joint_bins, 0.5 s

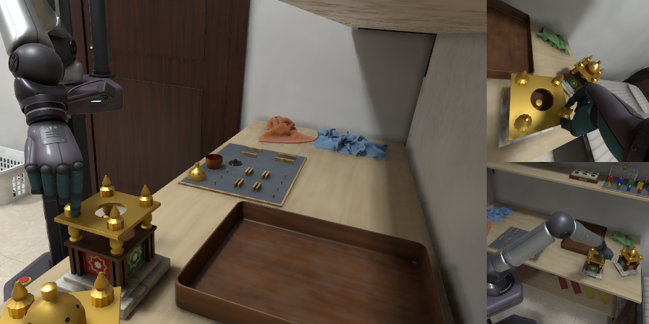R joints 26 50 28 84 -45 16 25, 692 -59 173, 1 1 -100, 100 0 1, 10, tips 13 30 124, 15 65 126, 7 45 70, -10 41 62, -22 40 56. Torso joints 735. Camera 1263 -113 472, -77 52 -37, 53 84 8

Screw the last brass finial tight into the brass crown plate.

128 128 128 128 128 128 128 43 128 125 129 128 130 129 128 127 131 128 128 130 127 128 130 128
